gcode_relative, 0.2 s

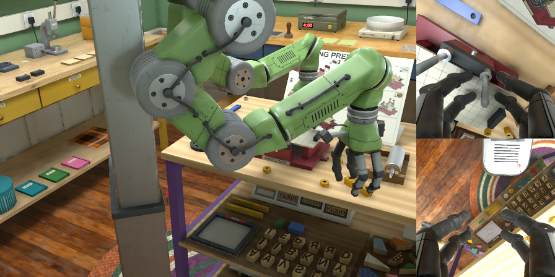R 346 -189 184, 0 0 -100, -5 100 0, 48, tips 18 -32 146, 18 32 147, -18 32 146, -18 -32 147. L 463 333 87, -3 -9 -100, 97 -24 0, 35, tips 19 24 147, 18 -27 146, -18 -22 146, -18 22 146. Base. Camera -131 -965 715, 18 88 -43, 98 -21 -4

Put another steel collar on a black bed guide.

T1 G91 G1 X-0.5 Y-0.4 Z0.8 A0.0 B-0.1 C11.8 S48.1
T2 G91 G1 X0.1 Y0.1 Z8.7 A0.0 B0.0 C0.0 S48.5
T2 M100 (thumb) 0.0 2.5 -0.4
T2 M100 (index) 0.0 -2.0 0.0
T2 M100 (middle) 0.0 -3.2 -0.2
T2 M100 (ring) 0.0 3.2 -0.2
